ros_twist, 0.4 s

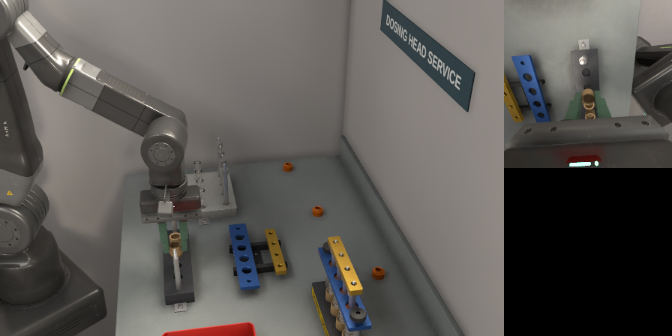R 259 -282 77, 0 1 -100, -83 56 0, 24. Camera -255 -1082 809, 58 64 -51, 73 -68 -2

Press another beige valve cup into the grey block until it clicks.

twist: {linear: {x: 0.001, y: -0.001, z: -0.029}, angular: {x: 0.00, y: 0.00, z: 0.00}}
gripper: {position: 0.000}
